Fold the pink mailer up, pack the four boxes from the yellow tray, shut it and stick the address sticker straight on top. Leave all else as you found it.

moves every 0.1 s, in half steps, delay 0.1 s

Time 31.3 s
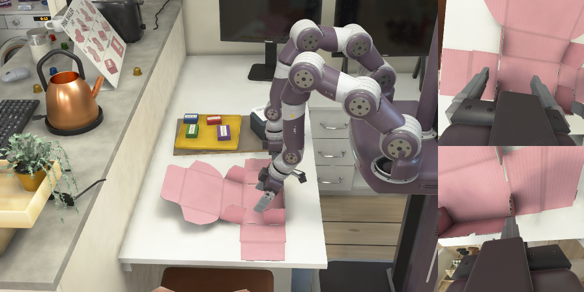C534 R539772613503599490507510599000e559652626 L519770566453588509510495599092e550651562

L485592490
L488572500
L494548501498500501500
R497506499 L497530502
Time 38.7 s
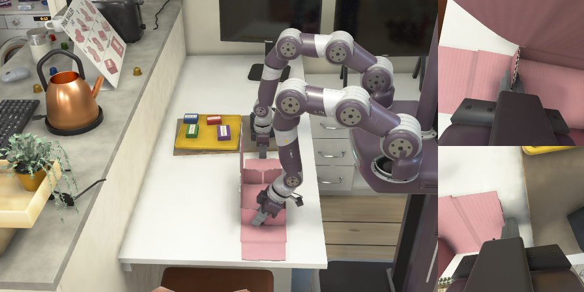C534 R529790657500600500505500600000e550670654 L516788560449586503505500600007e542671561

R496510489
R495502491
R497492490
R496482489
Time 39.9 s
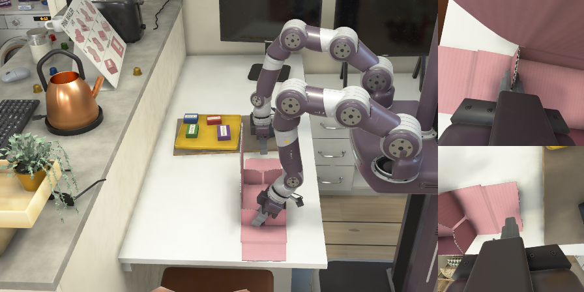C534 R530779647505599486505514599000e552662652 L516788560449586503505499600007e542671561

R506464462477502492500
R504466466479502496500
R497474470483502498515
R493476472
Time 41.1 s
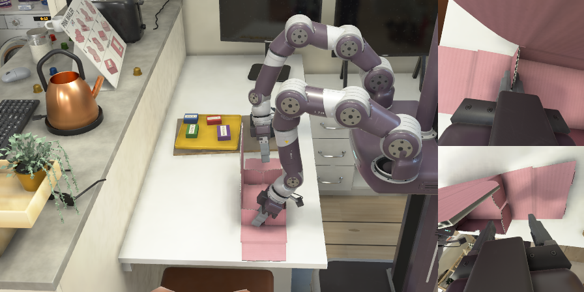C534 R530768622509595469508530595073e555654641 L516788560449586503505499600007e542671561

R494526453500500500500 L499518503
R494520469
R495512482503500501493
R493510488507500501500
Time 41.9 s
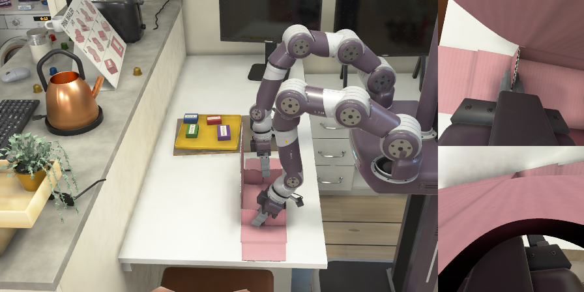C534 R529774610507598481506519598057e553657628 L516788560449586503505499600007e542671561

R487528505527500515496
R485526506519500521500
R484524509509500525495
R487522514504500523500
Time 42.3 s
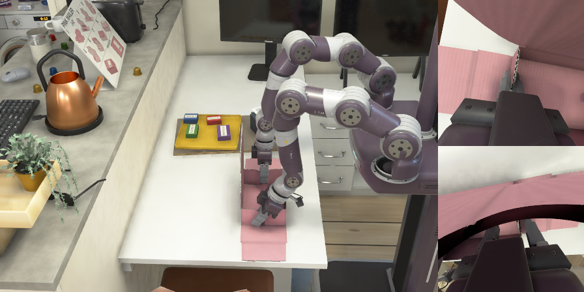C534 R527779610495600496504504600050e552659621 L516788560449586503505499600007e542671562

R492520514499500523500
R494518510498500524493
R496516514501500530500
R496514518507502533492
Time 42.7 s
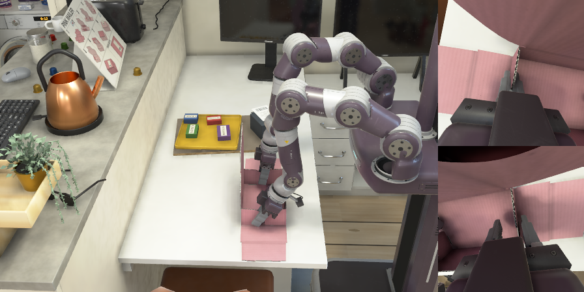C534 R525782611477597496504505600043e553661620 L516788560449586503505499600007e542671561

R498512517512504533500
R499510514510502529493
R493510516507502524500
R487508517504502519489
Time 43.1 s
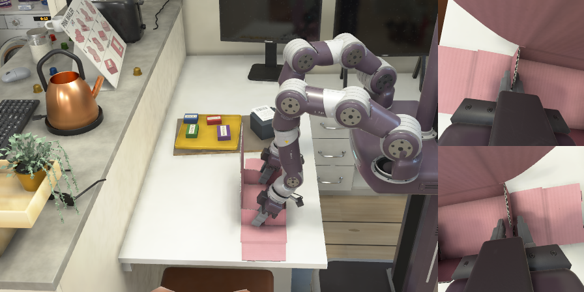C534 R525783613456590502505500600028e553664617 L516788560449586503505499600007e542671561

R488510516506504510500
R494510513511506503493
R498514513515508498500
R499512510515508498504
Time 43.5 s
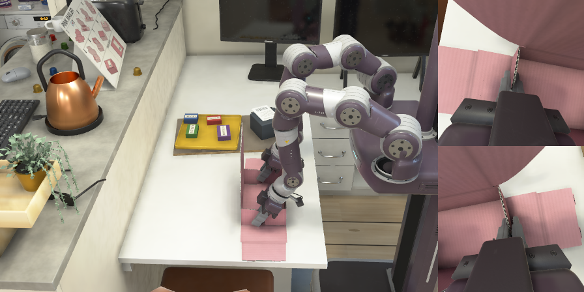C534 R524785616450586508508495600011e553668615 L516788560449586503505500600007e542671562

R498510505511506499500
R498512504506504499500
R497514502
R498518501500500500504
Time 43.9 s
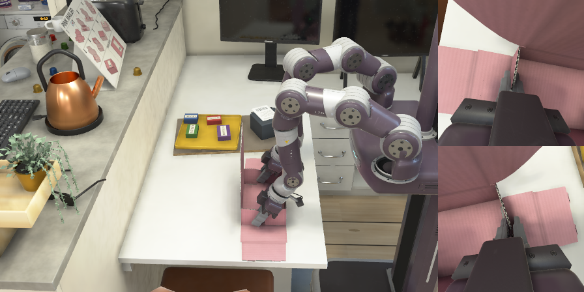C534 R524786617451586516512488599015e553669611 L516788560449586503505500600007e542671562

R499518503
R498516504
R498518505
R498520505500500500506
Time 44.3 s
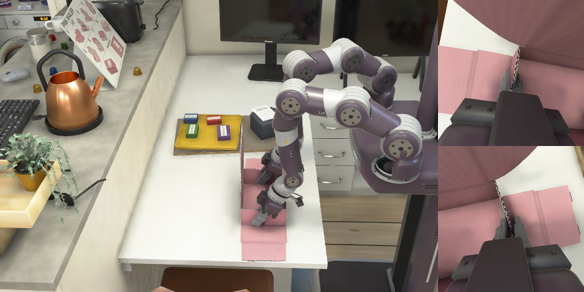C534 R524788617451586516512488599018e552671611 L516788560449586503505500600007e542671562

R498522505
R498524504
hold
hold
R498524504502500499507
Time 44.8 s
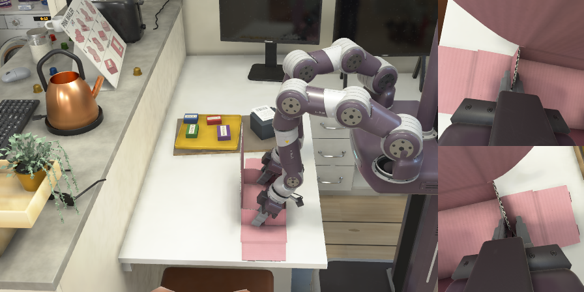C534 R524788617451586516512488599024e552671611 L516788560449586503505499600007e542671561

hold
R496518498
R499488498
R499452498499498498500
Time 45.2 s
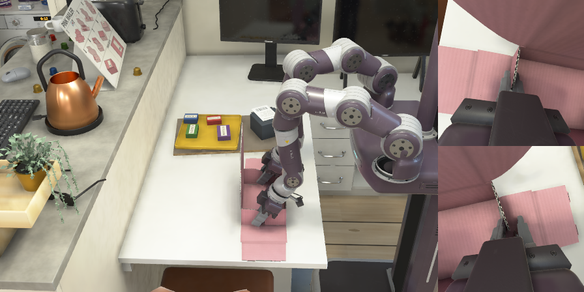C534 R524787618451585517512488598029e552671611 L516788560449586503505500600007e542671561

R500418504495498498500
R504410519492498493470
R501436550485496478500
R501470582482494464500
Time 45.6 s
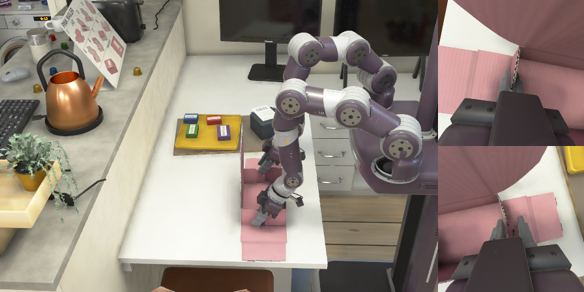C534 R525773619452587514510490599028e557656615 L516788560449586503505499600007e542671561

R503500602484494459500
R506516600488496459500
R507526577492498470500
R506530552497500483500
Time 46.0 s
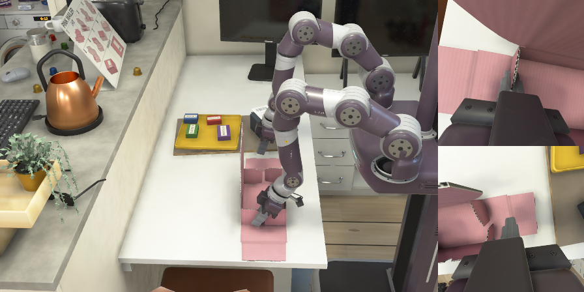C534 R526769637478597503505498600000e557649637 L516788560449586503505499600007e542671561

R512534541500502488500
R507532544501502490500
R507534544500500488500
R514550557500500484500
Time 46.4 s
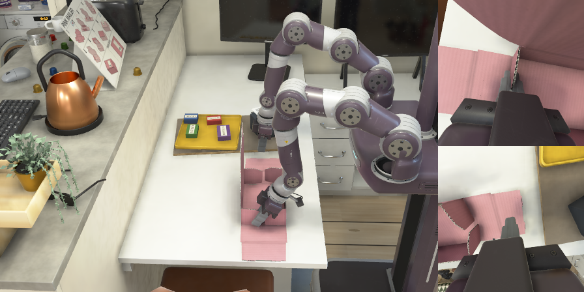C534 R527774647488599501505500600000e553654645 L516788560449586503505500600007e542671561

R517566571498500480500
R510568559498500485500
R503562533
R498546513 L498518501498500501500
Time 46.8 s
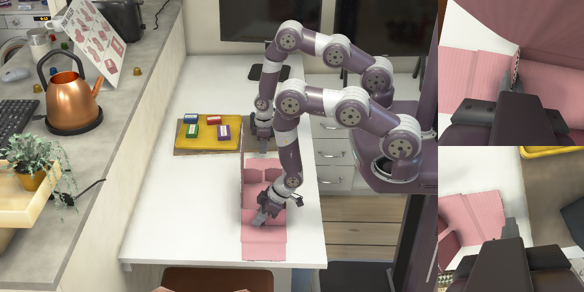C534 R530785658500600500505500600000e549665655 L516788560449586503505499600007e542671561

R497530506
R498516504500500500500
hold
hold
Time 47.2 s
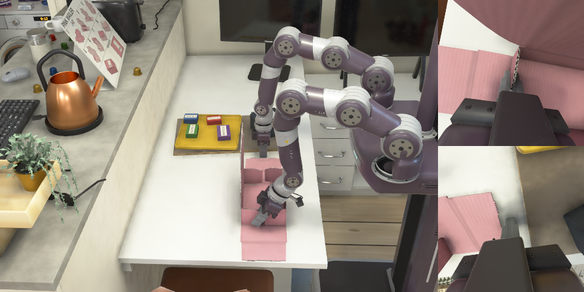C534 R530790659500600500505500600000e548670656 L516788560449586503505500600007e542671562

R500486491
R501460474
R503454441
R509468410
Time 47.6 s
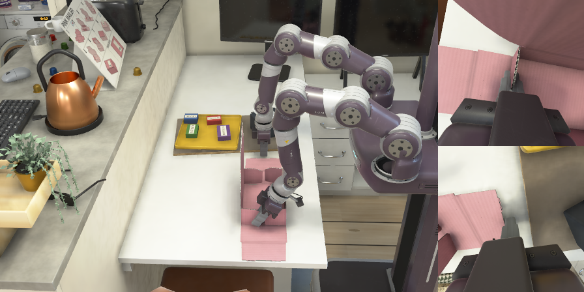C534 R530786657500600500505500600000e549665654 L516788560449586503505500600007e542671561

R512486395
R511498390
R508504388
R501506389
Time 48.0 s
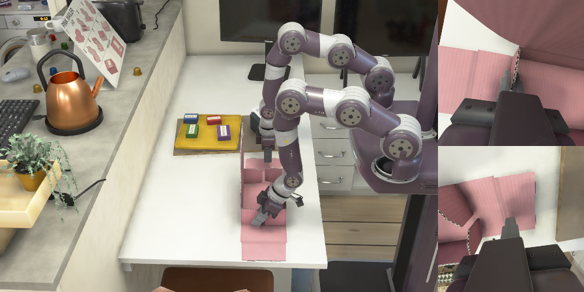C534 R534781636500600501505499600000e549659637 L516788560449586503505500600007e542671561

R497504398
R493504419
R493504479498500501500
R488504536498502504500
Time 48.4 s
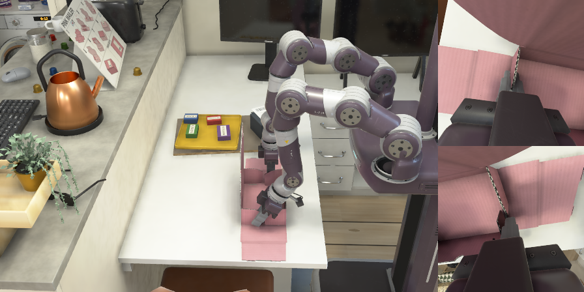C534 R534782615500600501505499600000e550660621 L516788560449586503505500600007e542671562

R468502557497500506500
R446502547499500507500
R436504518501500506500
R441504490500500504500
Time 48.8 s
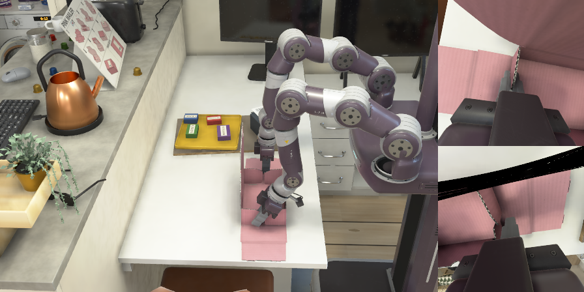C534 R528781623496600500505500600000e549660627 L516788560449586503505500600007e542671561

R461502467
R482504455
R491504459499500503500
R495504480
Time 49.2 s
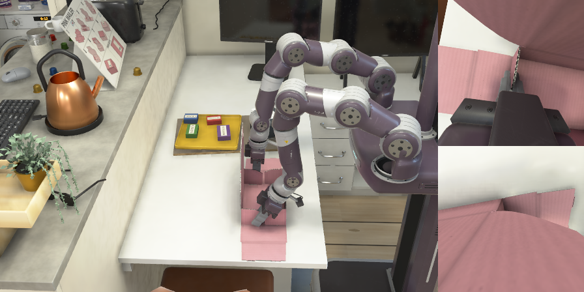C534 R520781617494600501505500600000e548662623 L516788560449586503505500600007e542671561

R502504529499500498500
R511504576499500494500
R517504603499500494500
R517504612499500494500
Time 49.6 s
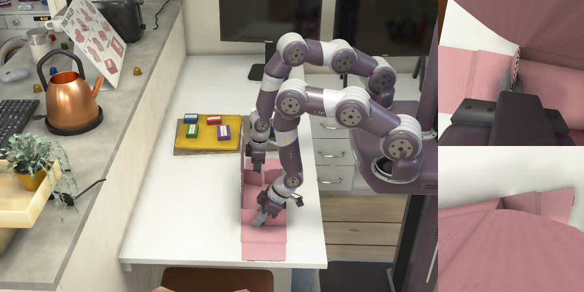C534 R522781621495600500505500600000e548662626 L516788560449586503505500600007e542671562

R520506613501500493500
R520508613501500493500
R522514612502500495500
R522522605
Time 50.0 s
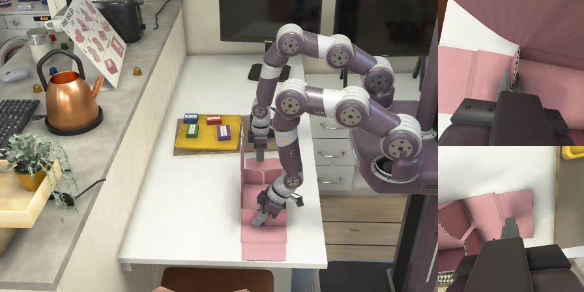C534 R526782644499600499505501600000e548662644 L516788560449586503505500600007e542671561

R516540573
R508552542
R501544518
R498528508
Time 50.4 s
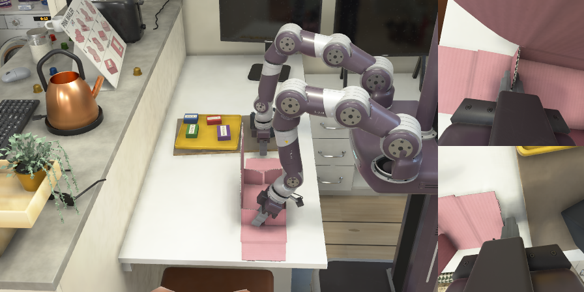C534 R530788659500600499505501600000e549668656 L516788560449586503505500600007e542671561

R498516504
hold
hold
R498512497
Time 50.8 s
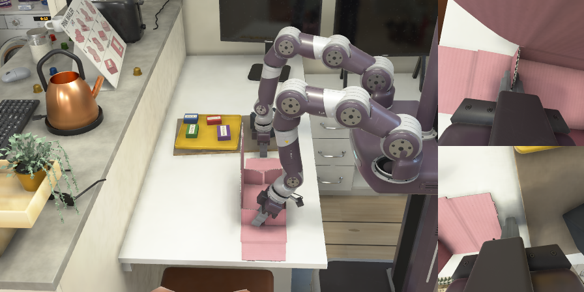C534 R530790660500600500505500600000e548670656 L516788560449586503505500600007e542671562

R497510490
R497510486
R497510483
R496510484
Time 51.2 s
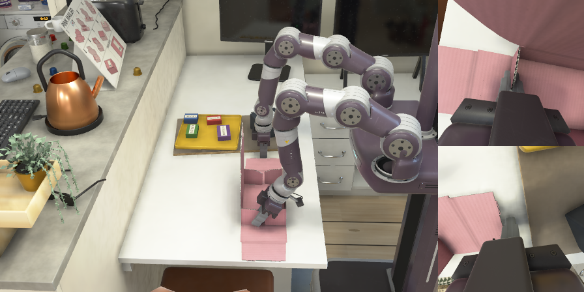C534 R530790658500600501505499600000e548669655 L516788560449586503505500600007e542671561

R497510486
R496510489
R497508490
R495500491
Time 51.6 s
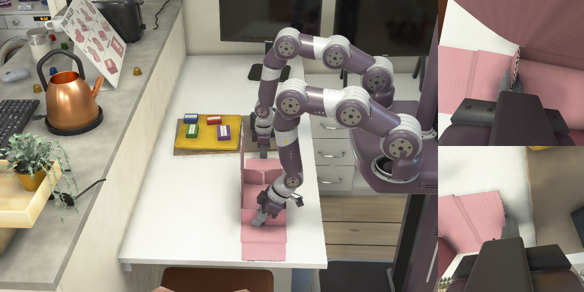C534 R530790656500600501505499600000e548669653 L516788560449586503505500600007e542671561

R497492490
R496484489
R497480486497500499500
R497476483492500498500
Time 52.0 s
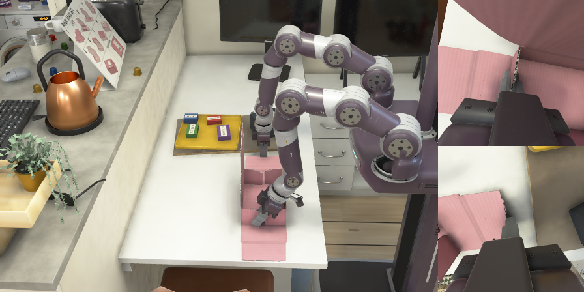C534 R530787655500600501506499600000e548667652 L516788560449586503505500600007e542671561

R496478481486500496500
R498490485 L499518503
hold
hold
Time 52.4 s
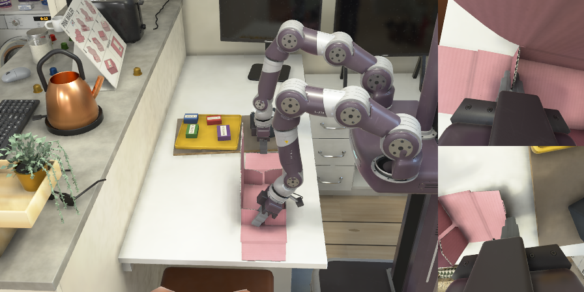C534 R530782653501600496506504600000e550662652 L516788560449586503505500600007e542671561

hold
R499498482489500497500
R500486472481500495500
R501486465477500492500
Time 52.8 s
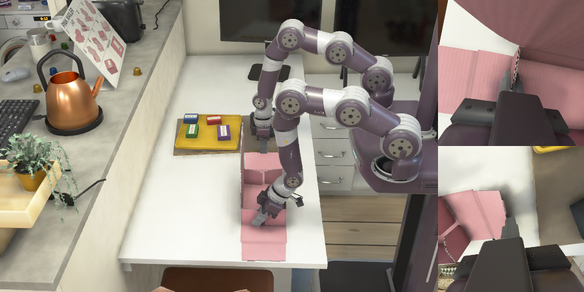C534 R530780651502600493506507600000e550662652 L516788560449586503505500600007e542671561

R502488460477500492500
R503480457477502492500
R506468458477502492500
R504470463481502495500
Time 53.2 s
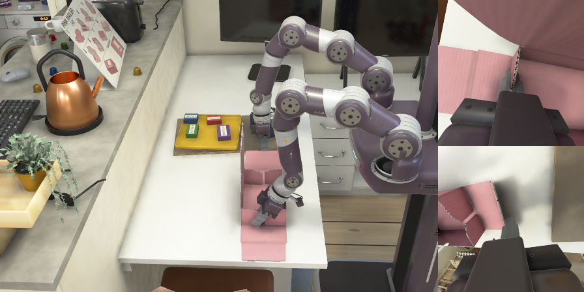C534 R531775643507597478507521597000e551659652 L516788560449586503505500600007e542671561

R498478471483500498500
R496490484
hold
hold
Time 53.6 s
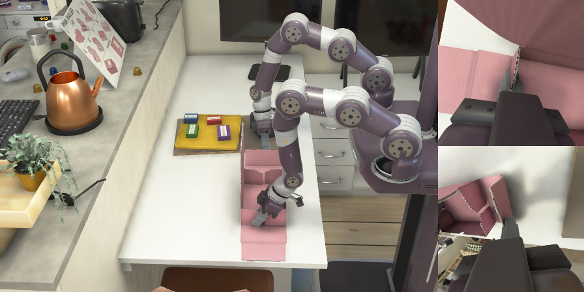C534 R532771638508595470508530595000e553656652 L516788560449586503506500600007e542671561

hold
R497492483499502498515
R497480467499502498530
R496478461
R495484464498500501520
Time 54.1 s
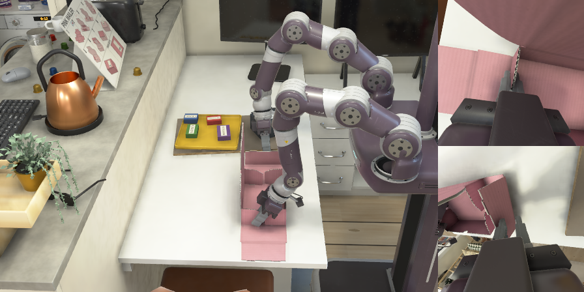C534 R532768634508595469509530595030e554654649 L516788560449586503506500600007e542671561

R495496459
R495508455499500498523
R494516448
R491520443
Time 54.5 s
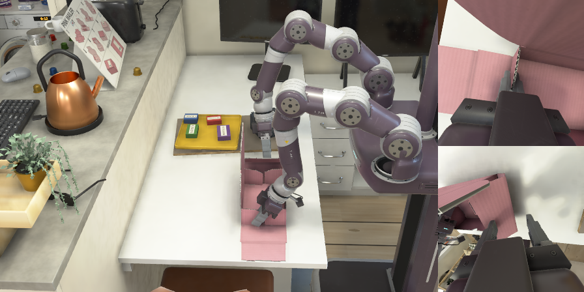C534 R532766625508595469509530595073e554651643 L516788560449586503506500600007e542671561

R492526445
R494528453500498500500
R494520469
R495514482503500501493
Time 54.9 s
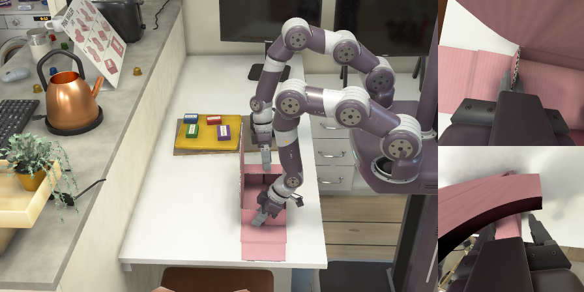C534 R531770614508595469509530595073e552655635 L516788560449586503506500600007e542671561

R495512487509500500500
R494514485514498501486
R492522486518498504500
R491530489521498504500
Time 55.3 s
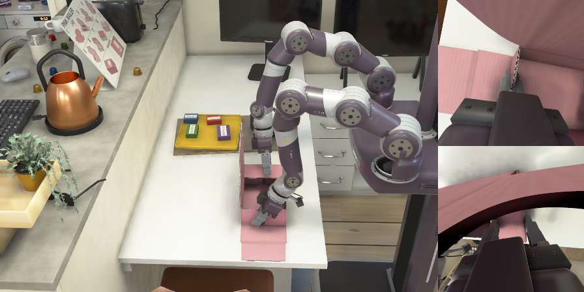C534 R531772610508597475508524597058e552655630 L516788560449586503506500600007e542671561

R488534495525498507500
R485532502526498513500
R483530507521500520500
R481526511512500525493
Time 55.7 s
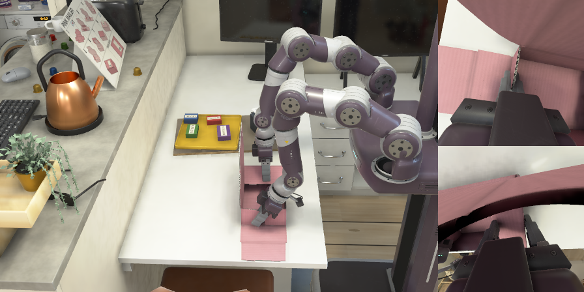C534 R529777609502600493506507600057e551657621 L516788560449586503505500600007e542671562

R486530512500500528500
R487524510496500530487
R489516513502500531500
R491516517512502537490
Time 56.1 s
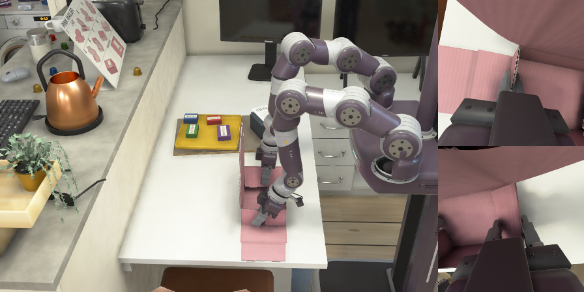C534 R527781610482598497505504600044e551659618 L516788560449586503506499600007e542671561

R500516516513502534492
R501514513508502530493
R494512517504500523494
R489512520505500518490
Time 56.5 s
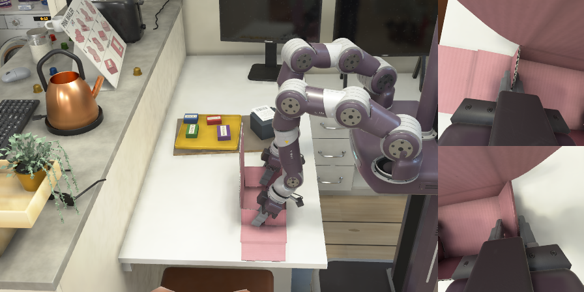C534 R526783612458591502506501600030e551664614 L516788560449586503505499600007e542671562

R489514520508504509488
R495516519513508502485
R494516515516510500500
R494516510521510500497
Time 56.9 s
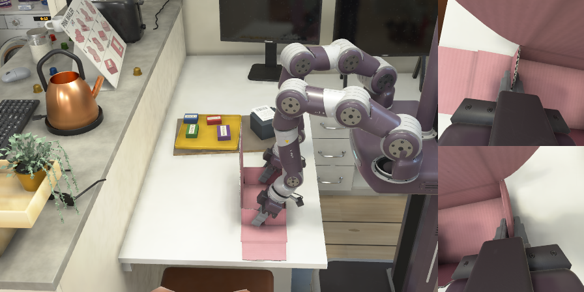C534 R525784614451587505507498600016e551667614 L516788560449586503505500600007e542671562

R494518510516510500500
R495520507512510500500
R494526506510508501500
R494532506
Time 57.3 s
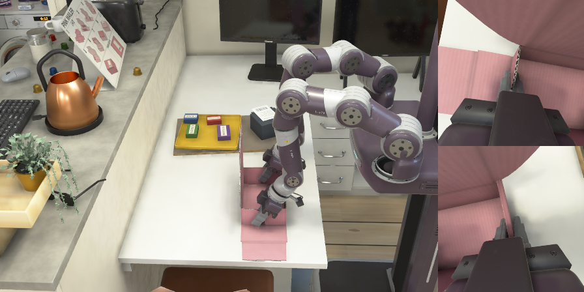C534 R525784615452587513511491599018e551667611 L516788560449586503505500600007e542671562

R496536505507504501510
R496538505
R493528504
R492528507
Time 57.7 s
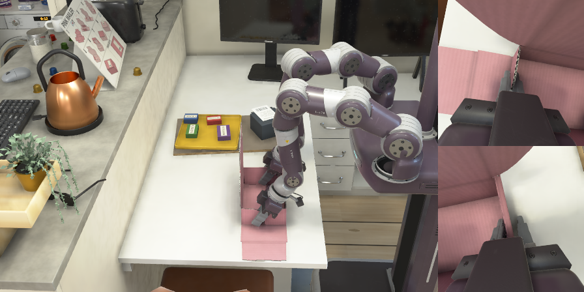C534 R526787616452587514511489599028e551670610 L516788560449586503505500600007e542671562

R492528507
R491528505
hold
hold
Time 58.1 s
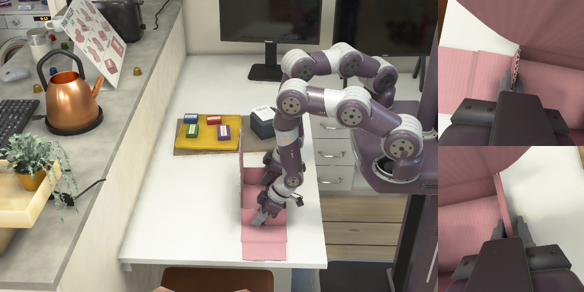C534 R526787616454587515511488599028e550670610 L516788560449586503505500600007e542671562

R489526504502504508496
R489518504502502508500
R485506502502500508504
R485498502502500508488
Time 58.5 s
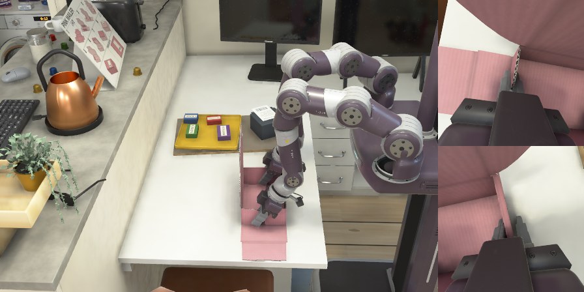C534 R526787616454587515511489599024e550670610 L516788560449586503505500600007e542671562

R485496502
R489498501
hold
hold
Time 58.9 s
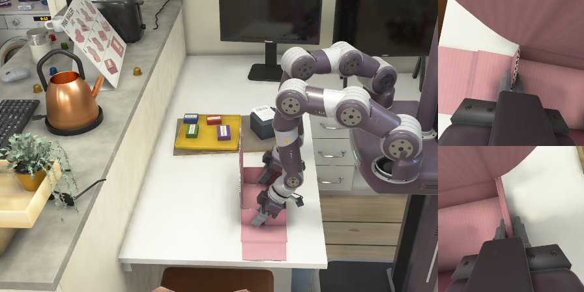C534 R525785615452587513510490599018e551668610 L516788560449586503505499600007e542671561

R490504506506504503494
hold
hold
R491512505
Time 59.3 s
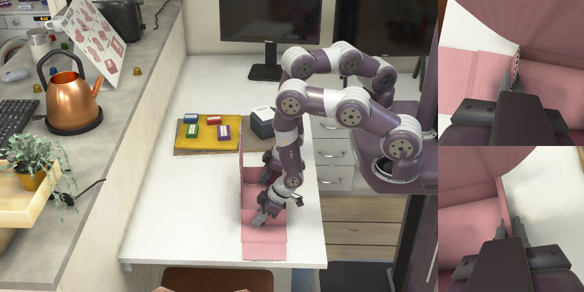C534 R525785615452587513509490599017e551668611 L516788560449586504505499600007e542671561

R490518503
R490520503
R490520503
R490524503
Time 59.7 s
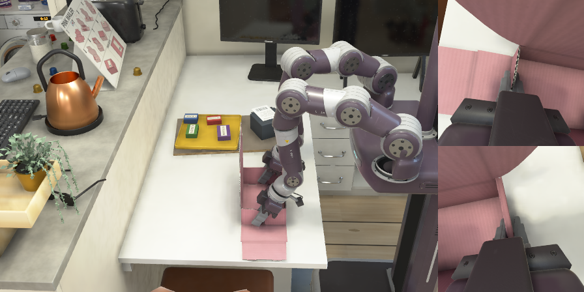C534 R525786615452587512509492599017e550669611 L516788560449586503505500600007e542671562

R490526503508506502510
R490530503508506502503
R489528504
R488528502
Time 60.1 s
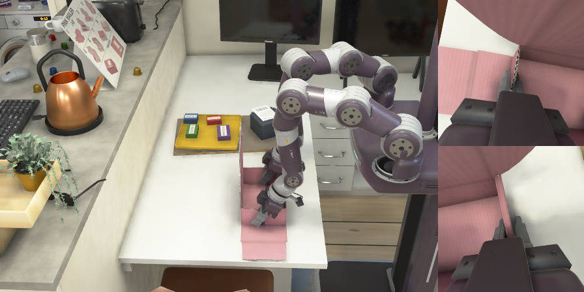C534 R525787616453587513509490599020e550670611 L516788560449586503505500600007e542671562

R488528502
hold
hold
R488528502506504506500 L500518500498502501523
hold
